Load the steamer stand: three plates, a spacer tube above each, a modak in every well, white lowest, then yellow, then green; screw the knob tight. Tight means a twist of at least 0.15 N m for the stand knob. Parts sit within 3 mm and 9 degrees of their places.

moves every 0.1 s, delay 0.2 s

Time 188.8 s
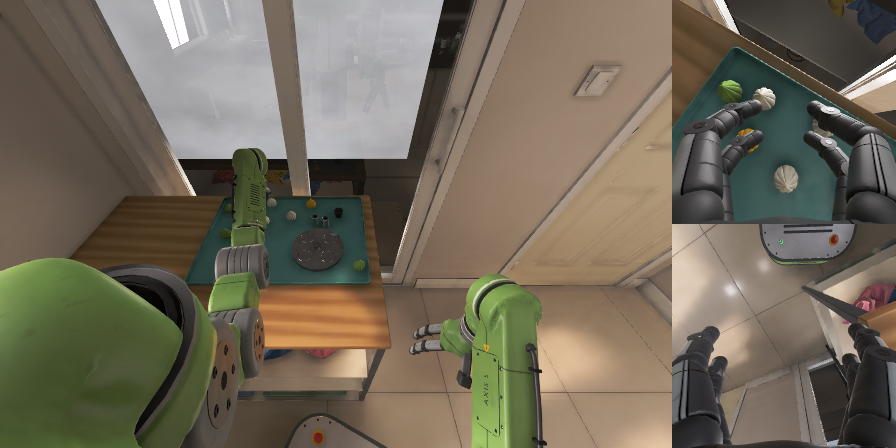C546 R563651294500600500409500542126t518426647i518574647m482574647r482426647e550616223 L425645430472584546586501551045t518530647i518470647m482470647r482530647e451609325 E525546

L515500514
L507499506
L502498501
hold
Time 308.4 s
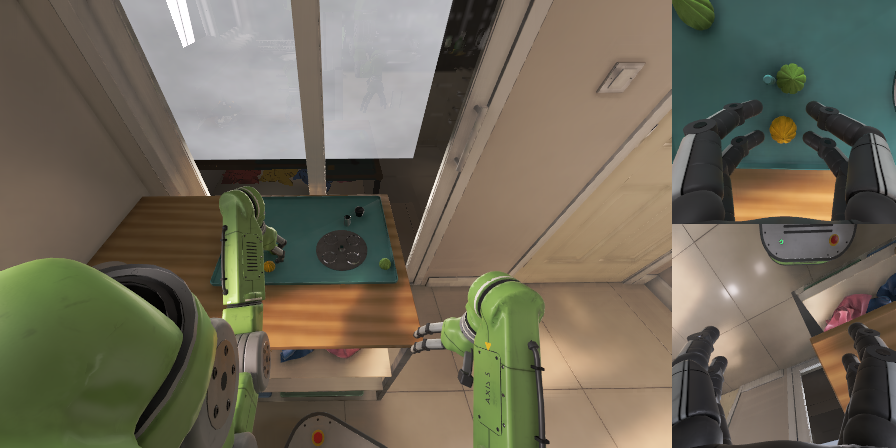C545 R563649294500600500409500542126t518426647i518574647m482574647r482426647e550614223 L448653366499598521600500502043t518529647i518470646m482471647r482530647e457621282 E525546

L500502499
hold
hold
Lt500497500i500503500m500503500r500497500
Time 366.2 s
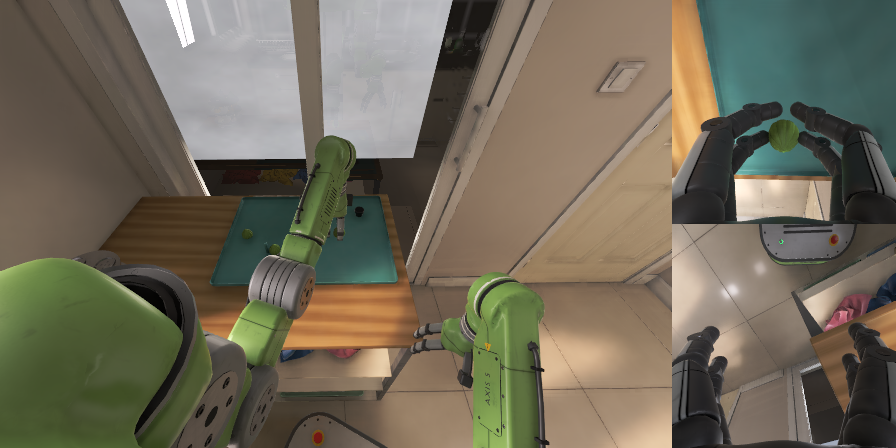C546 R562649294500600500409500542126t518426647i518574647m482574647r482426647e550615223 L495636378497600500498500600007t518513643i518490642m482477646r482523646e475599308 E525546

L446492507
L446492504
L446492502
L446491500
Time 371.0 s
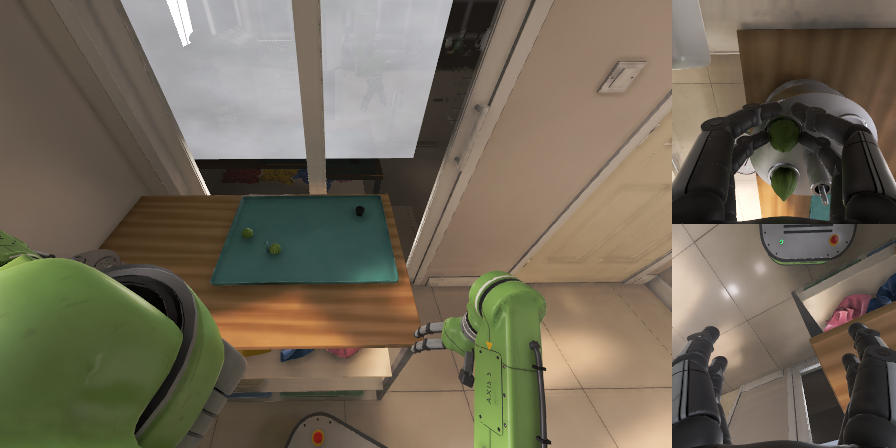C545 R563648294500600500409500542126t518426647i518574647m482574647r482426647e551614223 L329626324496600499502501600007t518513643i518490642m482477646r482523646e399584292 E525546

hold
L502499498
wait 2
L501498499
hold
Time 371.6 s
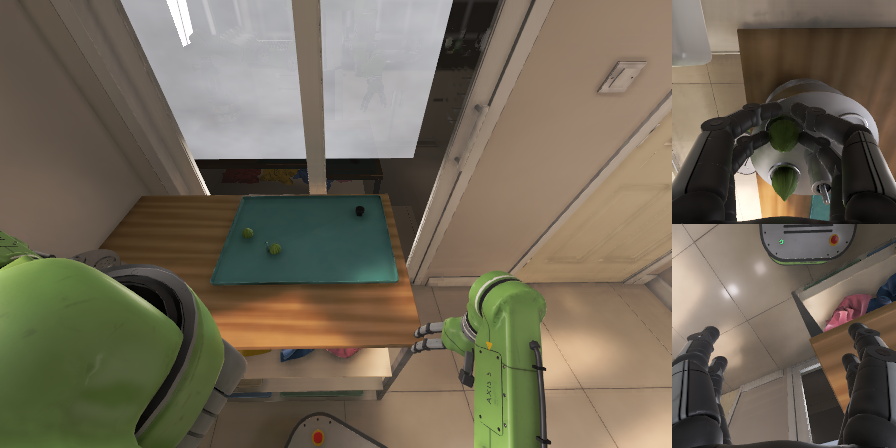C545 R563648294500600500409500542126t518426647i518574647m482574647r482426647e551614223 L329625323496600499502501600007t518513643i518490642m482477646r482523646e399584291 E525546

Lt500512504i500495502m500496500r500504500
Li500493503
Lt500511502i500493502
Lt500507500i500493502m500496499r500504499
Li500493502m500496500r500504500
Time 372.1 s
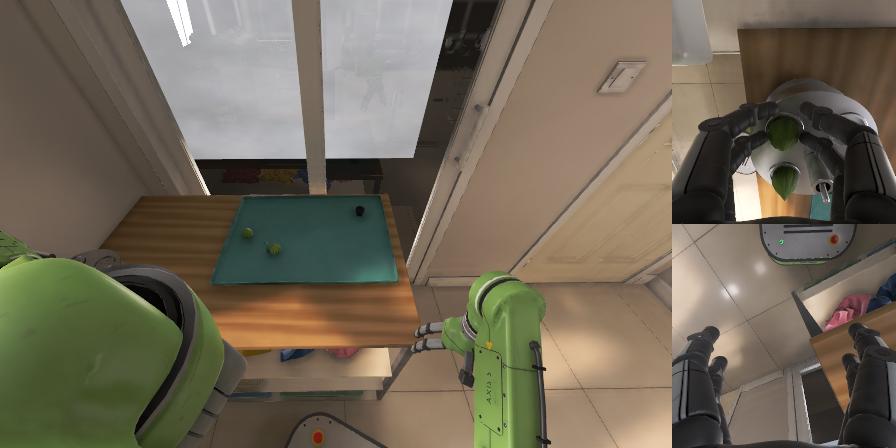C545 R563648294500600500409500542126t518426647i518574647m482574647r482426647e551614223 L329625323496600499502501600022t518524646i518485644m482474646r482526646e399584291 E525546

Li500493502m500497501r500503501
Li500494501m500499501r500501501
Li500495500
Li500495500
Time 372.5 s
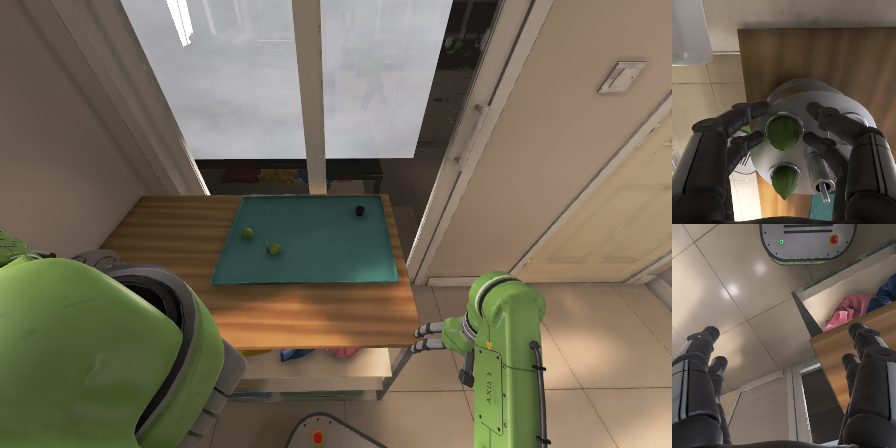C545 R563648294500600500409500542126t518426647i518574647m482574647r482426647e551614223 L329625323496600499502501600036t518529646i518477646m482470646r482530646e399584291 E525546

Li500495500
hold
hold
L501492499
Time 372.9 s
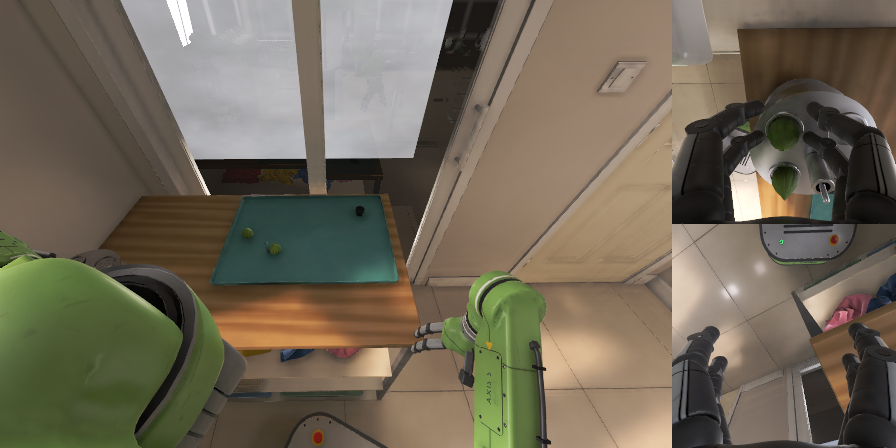C545 R563648294500600500409500542126t518426647i518574647m482574647r482426647e551614223 L329625323496600499502501600042t518529646i518472646m482470646r482530647e399584291 E525546

L501484500501500500500
L501471506
L502464514
L504471529
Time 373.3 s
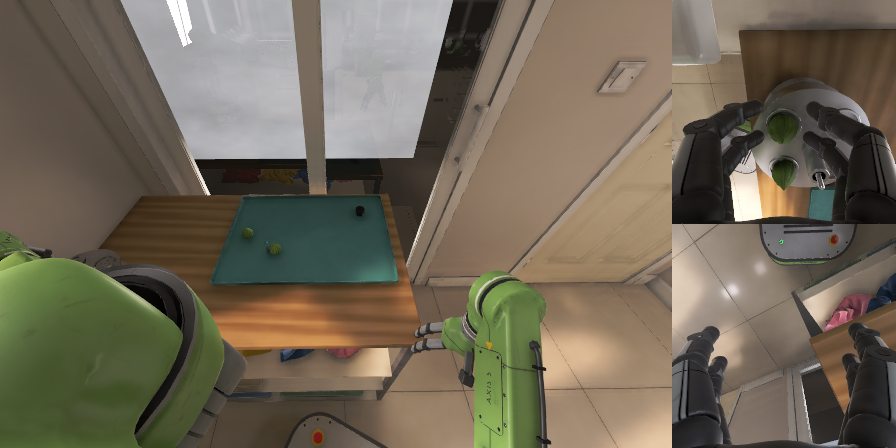C545 R563648294500600500409500542126t518426647i518574647m482574647r482426647e551614223 L329621324496600500502500600043t518529646i518470646m482470646r482530647e399582291 E525546

L508487543
L516501547500499500500
L525509543
L536513533
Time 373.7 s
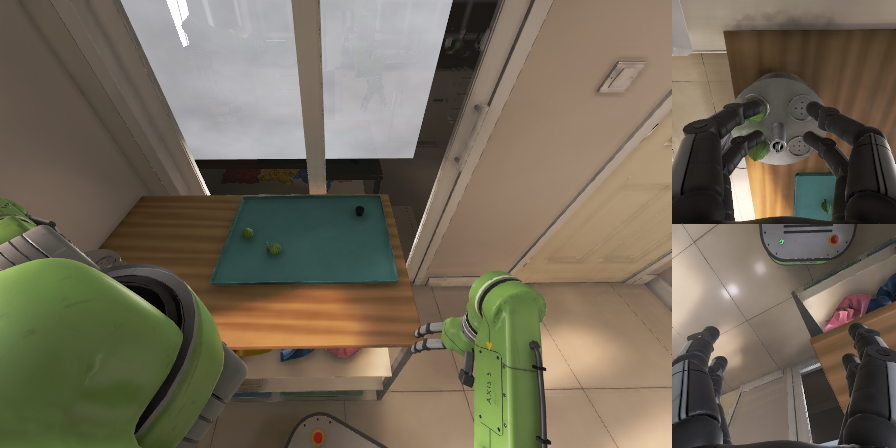C545 R563648294500600500409500542126t518426647i518574647m482574647r482426647e551614224 L331612338496600500502500600043t518529646i518470646m482470646r482530647e397572299 E525546

L544512524
L549513517
L551514513
L551515511500499499500
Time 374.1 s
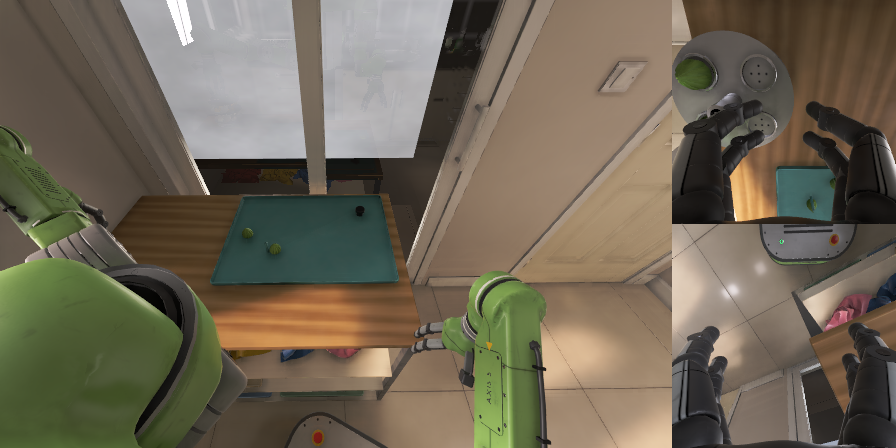C546 R563648294500600500409500542126t518426647i518574647m482574647r482426647e551614223 L347617352496600500501500600043t518529646i518470646m482470646r482530647e405578305 E525546

L550515511e531512497
L549514512e530508497
L550514512e529510497
L550514511
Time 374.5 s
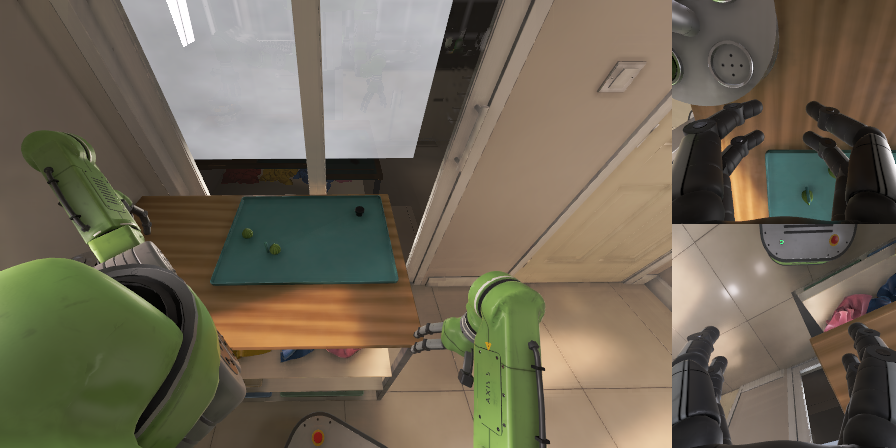C546 R563649294500600500409500542126t518426647i518574647m482574647r482426647e551615223 L369624358495600500500500600043t518529646i518470646m482470646r482530647e419587304 E525546

L550514511500499499500
L550514512
L550514512
L550514511
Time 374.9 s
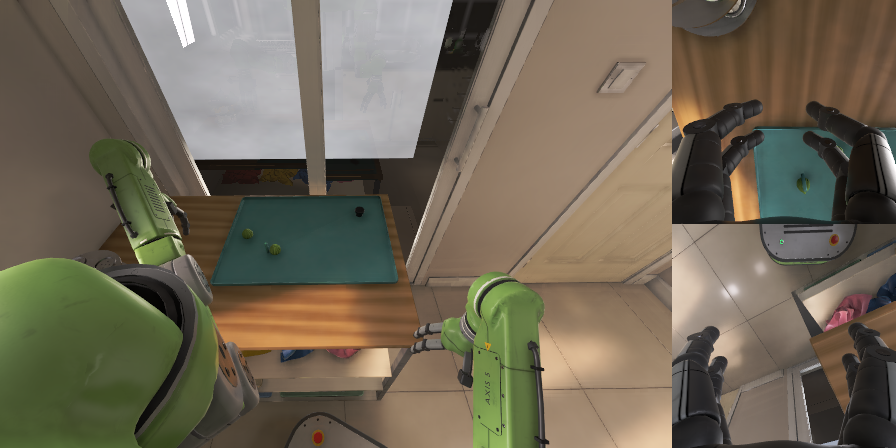C545 R563649294500600500409500542126t518426647i518574647m482574647r482426647e551615223 L390631363495600500499499600043t518529646i518470646m482470646r482530647e432593303 E525546

L550514511
L550514512
L550514512500499499500
L550514512e519508502
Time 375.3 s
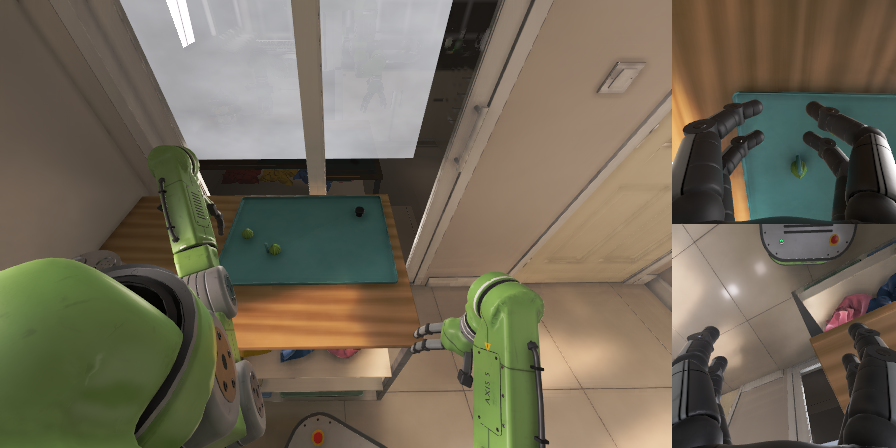C545 R563649294500600500409500542126t518426647i518574647m482574647r482426647e550615223 L412637369495600500499500600043t518529646i518470646m482470646r482530647e442599302 E525546

L550513511e518505502
L548513511e517504502
L543512510
L532508507
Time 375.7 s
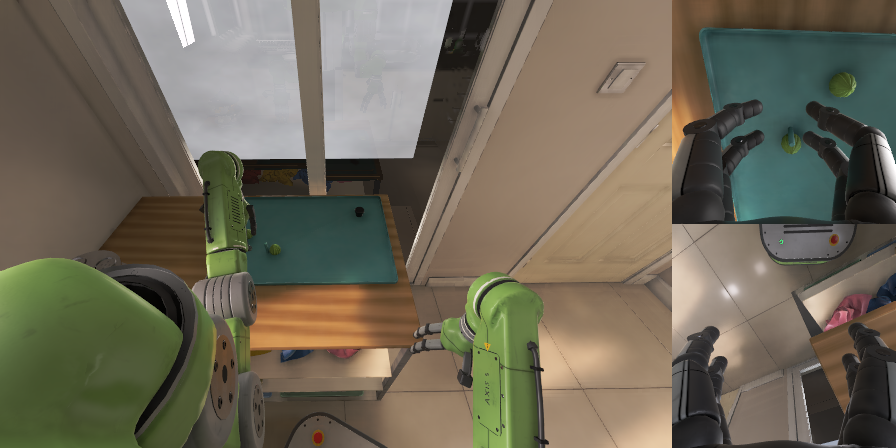C546 R563649294500600500409500542126t518426647i518574647m482574647r482426647e550615223 L433643374496600500498500600043t518529646i518470646m482470646r482530647e450603302 E525546

L519504504
L509502501
hold
hold
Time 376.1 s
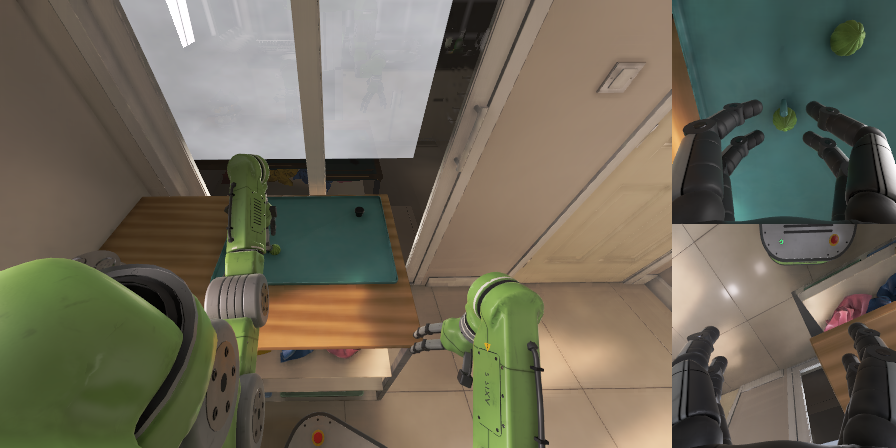C546 R563649294500600500409500542126t518426647i518574647m482574647r482426647e550615223 L445647377496600500498500600043t518529646i518470646m482470646r482530647e455606304 E525546

hold
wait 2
L499499499
hold
hold
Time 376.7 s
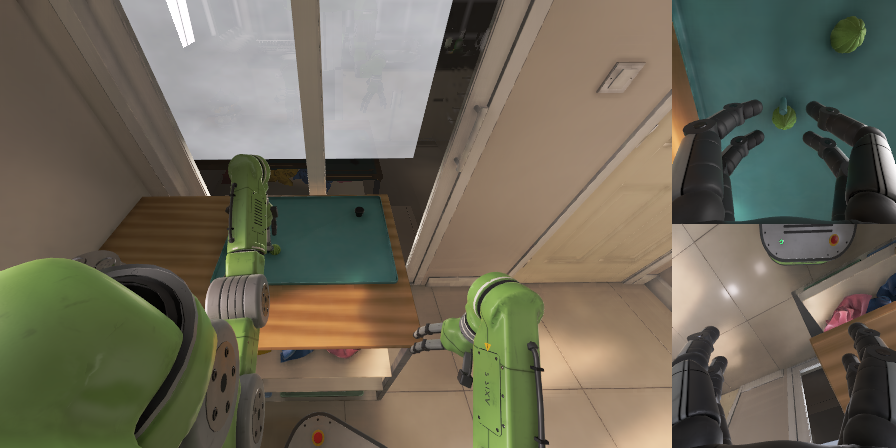C546 R563649294500600500409500542126t518426647i518574647m482574647r482426647e550615223 L445647378496600500498500600043t518529646i518470646m482470646r482530647e456606304 E525546

hold
L500505499
L500511500
L500517500
L500519499500500500500
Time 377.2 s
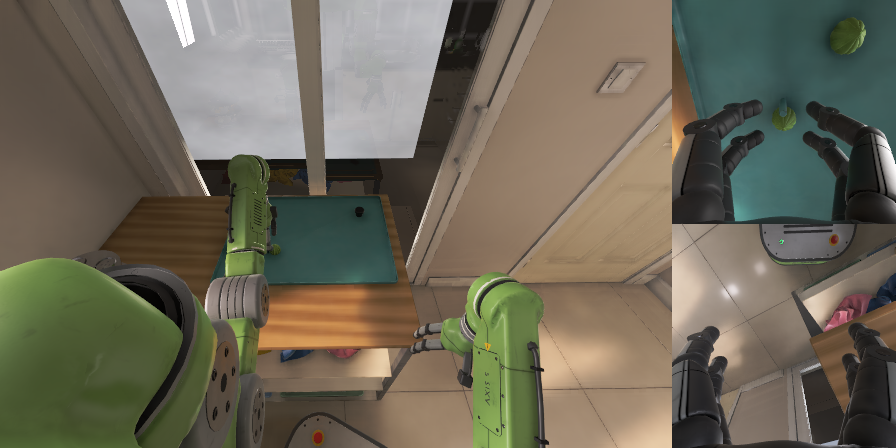C545 R563649294500600500409500542126t518426647i518574647m482574647r482426647e550615223 L445648378496600500498500600043t518529646i518470646m482470646r482530647e455607304 E525546

L500518498
L500514499
L501507499
hold
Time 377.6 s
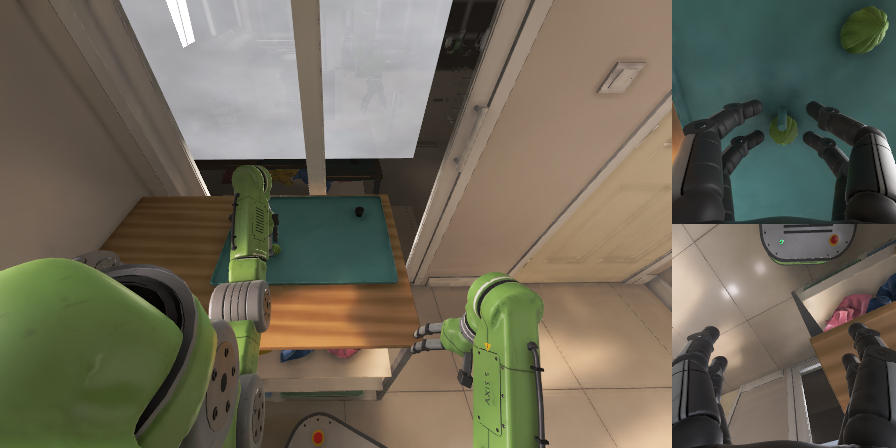C546 R563649294500600500409500542126t518426647i518574647m482574647r482426647e550615223 L445656378496600500498500600043t518529646i518470646m482470646r482530647e455611303 E525546

hold
L500499499
Lt500498500i500502500m500503500r500497500
L500500499t500493500i500508500m500508500r500492500
Lt500499500i500502500m500502500r500498500
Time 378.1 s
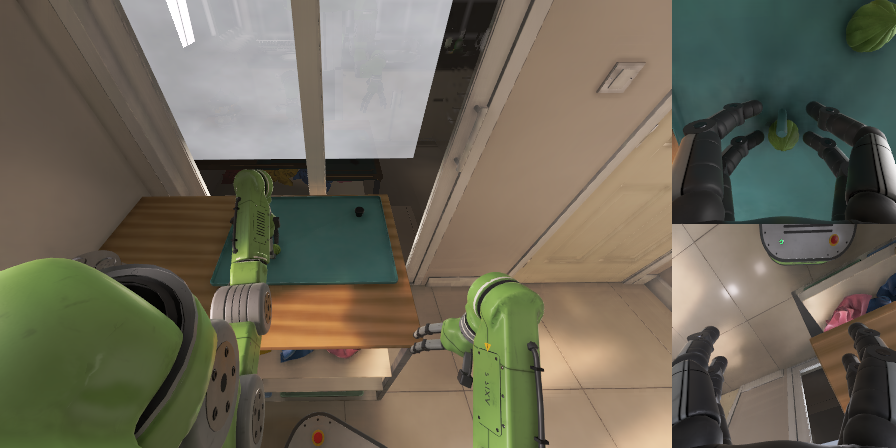C545 R563649294500600500409500542126t518426647i518574647m482574647r482426647e550615223 L445658378496600500498500600043t518529646i518470646m482470646r482530647e456613303 E525546

L500500499t500496499i500508498m500507498r500492498
Lt500497500i500503500m500504500r500496500
Li500504501m500499501r500501501
Lt500497501i500503501r500501500
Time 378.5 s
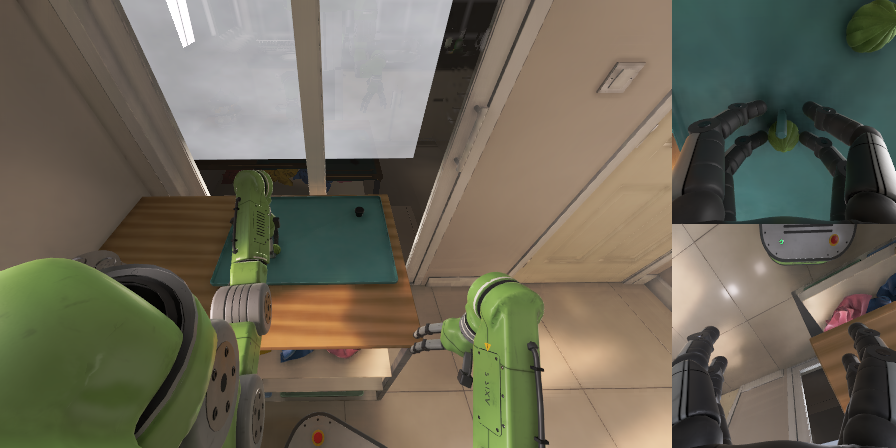C546 R563649294500600500409500542126t518426647i518574647m482574647r482426647e550615223 L445658378496600500498500600034t518526646i518476646m482475646r482525646e456613303 E525546

Lt500497501m500499500r500501500
Lt500498499i500505498m500508498r500492498
Lt500493497i500512496m500516495r500484496
Lt500490496i500516494m500520494r500480494
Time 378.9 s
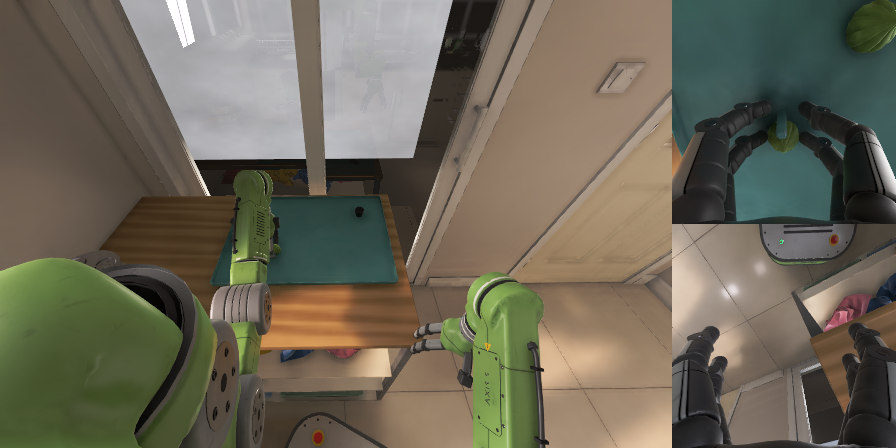C545 R563649294500600500409500542126t518426647i518574647m482574647r482426647e550615223 L445658378496600500498500600025t518521647i518480647m482474647r482525647e456613303 E525546

Li500512496m500519494
Li500506498
L500498498t500508504i500486505m500504500r500497500
L500492499m500505500r500496500
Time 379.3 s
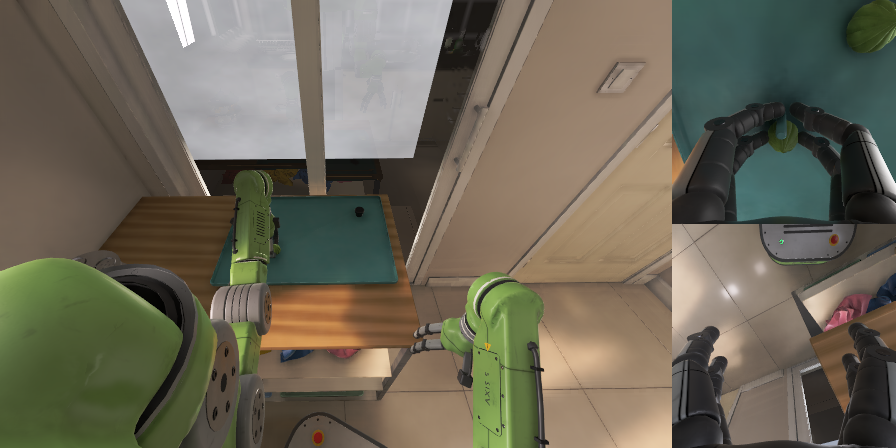C546 R563649294500600500409500542126t518426647i518574647m482574647r482426647e550615223 L445659378496600500498500600001t518511643i518495641m482477646r482522646e456613303 E525546

L500483499i500488504m500506500r500495500
L500469499m500508499r500493499
L500456499r500492499
L499448499m500509498r500491498
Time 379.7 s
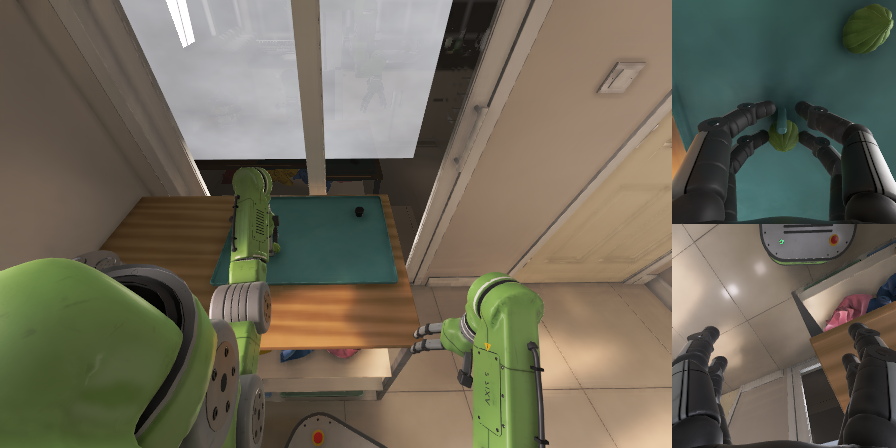C546 R563649294500600500409500542126t518426647i518574647m482574647r482426647e550615223 L445655378496600500498500600020t518519647i518482646m482476648r482524648e455611303 E525546

L497446499m500509498
L487449501m500510497r500490497
L475454504m500511497r500489497
L462467508499501500500r500488497
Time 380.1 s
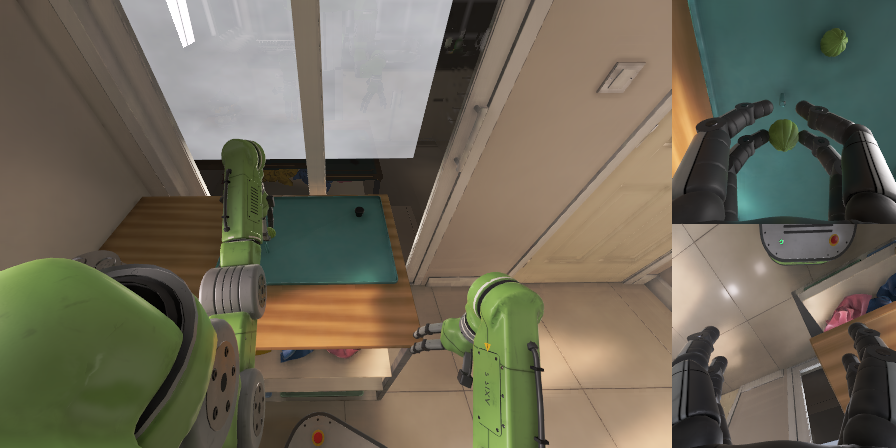C545 R563649294500600500409500542126t518426647i518574647m482574647r482426647e550615223 L444635378496600500498500600022t518519647i518481646m482477648r482523648e455597305 E525546

L453481510m500512496r500488496
L448491508m500513496r500487496
L446496504m500514496r500486496
L445498500m500514495r500486495e473500510
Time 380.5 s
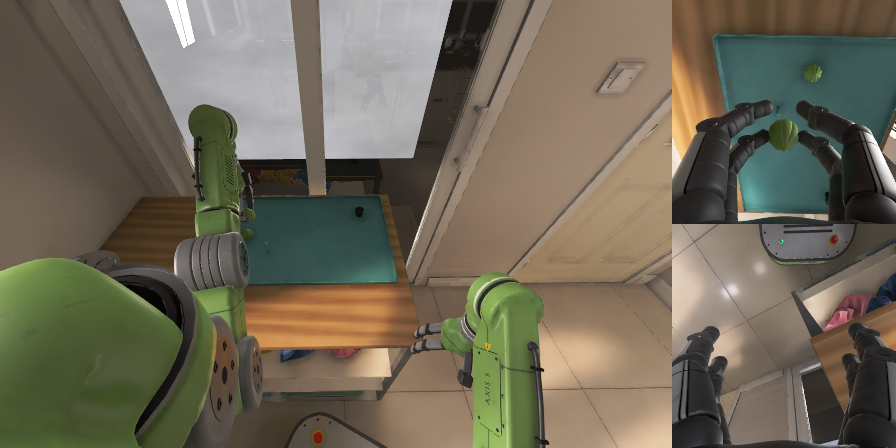C545 R563649294500600500409500542126t518426647i518574647m482574647r482426647e550615223 L429621381497600499499501600022t518519647i518481646m482477648r482523648e448584311 E525546

L445498497m500515495r500485495
L446498492r500484495
L446498487501501501500m500516494r500484494
L448499480r500483494
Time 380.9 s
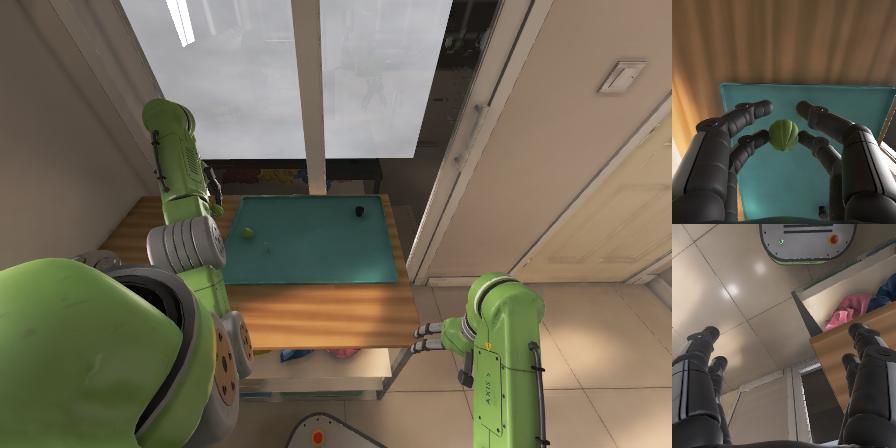C546 R563649294500600500409500542126t518426647i518574647m482574647r482426647e551614223 L406619382497600499499501600022t518519647i518481646m482477648r482523648e437581316 E525546

L451499475m500517494
L454499470m500518494r500482494
L456497468r500481493
L456497466m500519493
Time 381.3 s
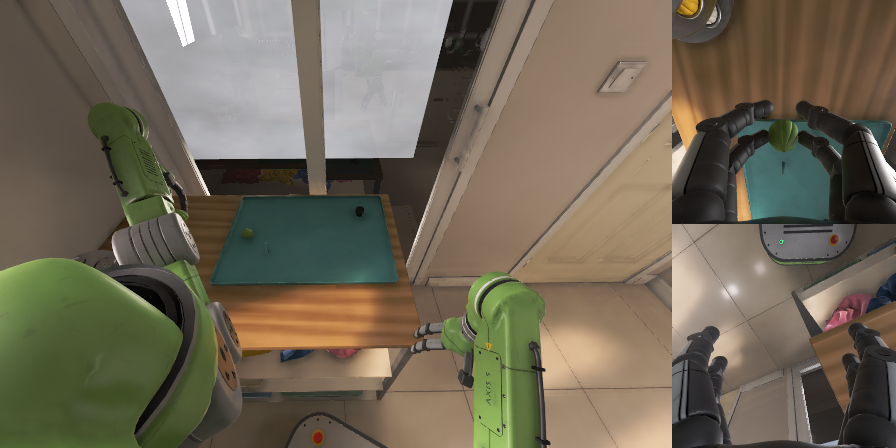C546 R563649294500600500409500542126t518426647i518574647m482574647r482426647e551614223 L383619375497600499500501600022t518519647i518481646m482477647r482523647e426579314 E525546

L456498466m500520493r500480493e477503487
L455499468500501500500
L453498472m500521493r500479492
L451497477m500522492
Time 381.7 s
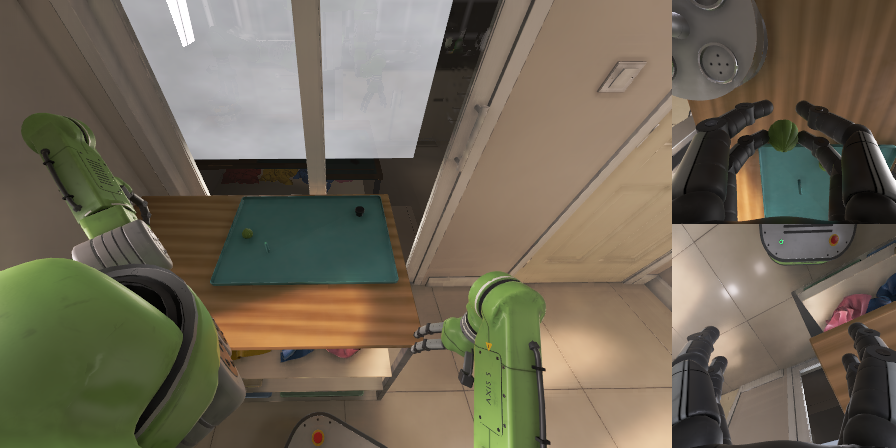C545 R563649294500600500409500542126t518426647i518574647m482574647r482426647e551614223 L364618361497600500500500600022t518519647i518481646m482477647r482522647e416579308 E525546

L450498479r500478492
L453498478m500523492
L458497478501500502500r500477491
L471497481m500524491
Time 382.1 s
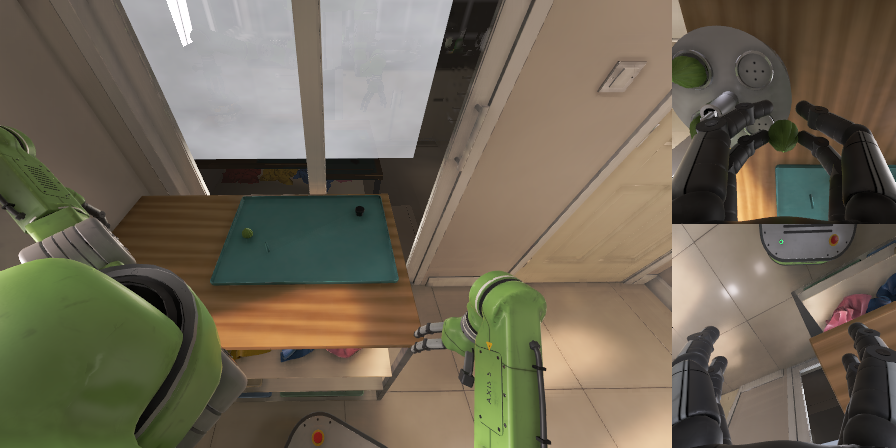C546 R563648294500600500409500542126t518426647i518574647m482574647r482426647e551614223 L342618351498600499501501600022t518519647i518481646m482477647r482522647e403574306 E525546

L484498486r500476491
L494499493m500525491
Lm500526490r500475490
hold
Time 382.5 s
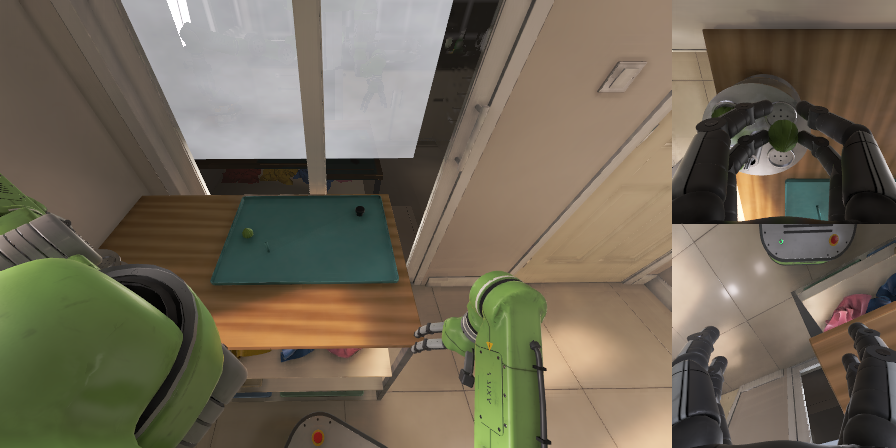C545 R563648294500600500409500542126t518426647i518574647m482574647r482426647e551614223 L329617343497600500501500600022t518519647i518481646m482478647r482522647e395571303 E525546

Lm500527490r500474490
Lm500527489
Lr500473489
L501498498m500528489
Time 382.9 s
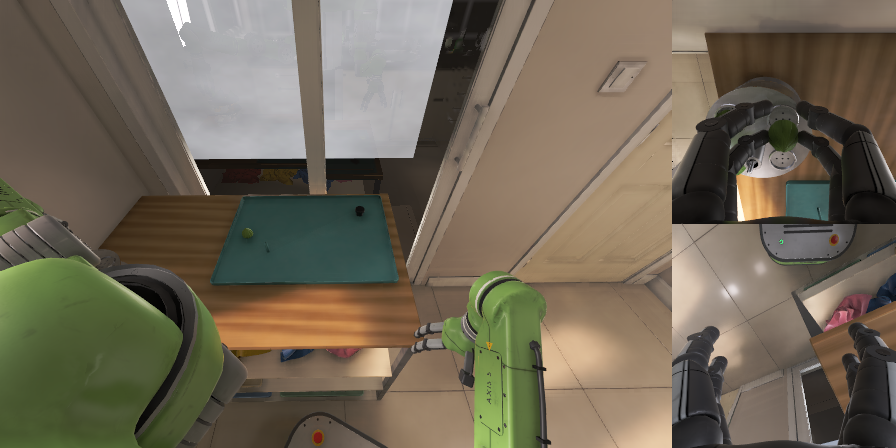C546 R563648294500600500409500542126t518426647i518574647m482574647r482426647e551614223 L329617343496600500501500600022t518519647i518481646m482478647r482522647e395571303 E525546

Lr500472489
Lm500529488r500472488
Lr500471488
Lm500530488
Lm500530487r500470487
L502501499m500531487
L502506498500501500500r500469487
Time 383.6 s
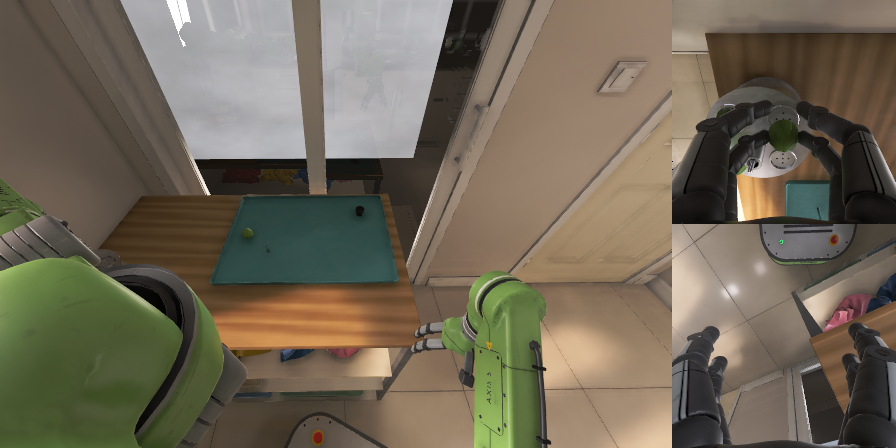C545 R563648294500600500409500542126t518426647i518574647m482574647r482426647e551614223 L329617343496600500501500600022t518519647i518481646m482478647r482522647e395571303 E525546

L502510498m500532486
L501513498r500468486
L501514499
L501512499m500533485r500467485
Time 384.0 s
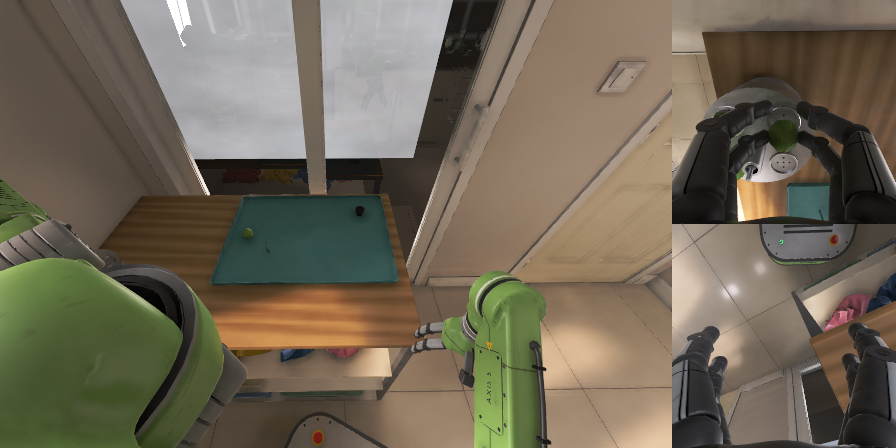C545 R563648294500600500409500542126t518426647i518574647m482574647r482426647e551614223 L329620343496600500502500600022t518519647i518481646m482478647r482522647e395573302 E525546

L501508499
Lm500534485r500466485
hold
Lm500534484r500465484
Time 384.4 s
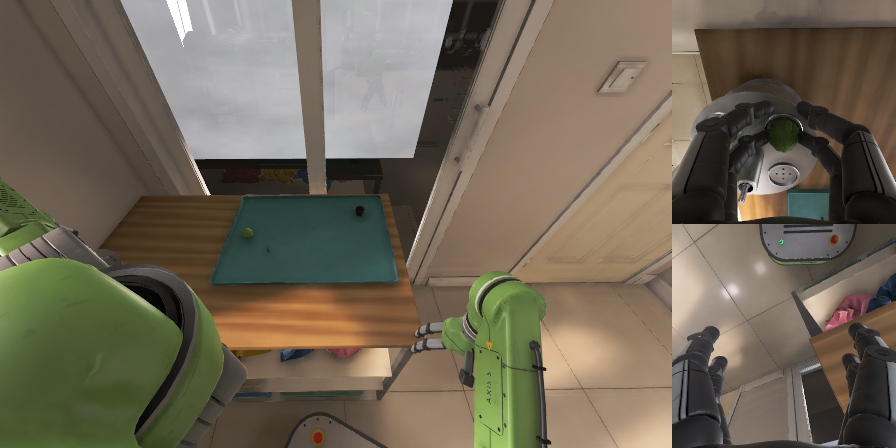C546 R563648294500600500409500542126t518426647i518574647m482574647r482426647e551614223 L329626343496600500502500600022t518519647i518481646m482478647r482522647e396577302 E525546

Lm500535484
Lt500506500i500496500m500496500r500504500
hold
Lt500506500i500496500
Lt500506500i500495500m500497499r500503499
Li500495500m500496500r500504500
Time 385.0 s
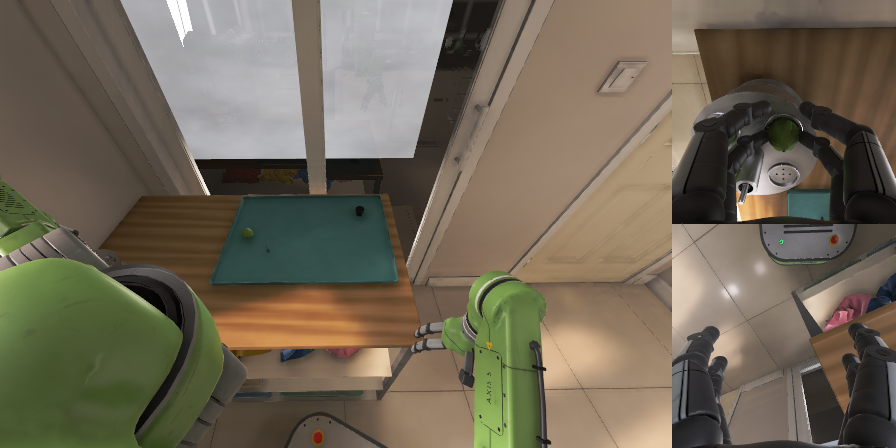C545 R563648294500600500409500542126t518426647i518574647m482574647r482426647e551614223 L329625343496600500502500600029t518524647i518478646m482476647r482525647e396577302 E525546

Li500495500
Li500496500r500502500
Lm500499500
hold
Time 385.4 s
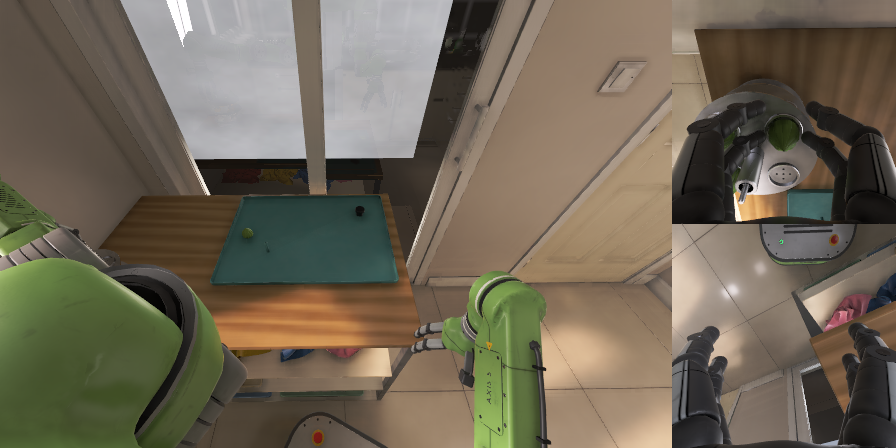C545 R563648294500600500409500542126t518426647i518574647m482574647r482426647e551614223 L329625343496600500502500600040t518529647i518473647m482472647r482528647e396577302 E525546

hold
L501492498
L502484499
L509473503
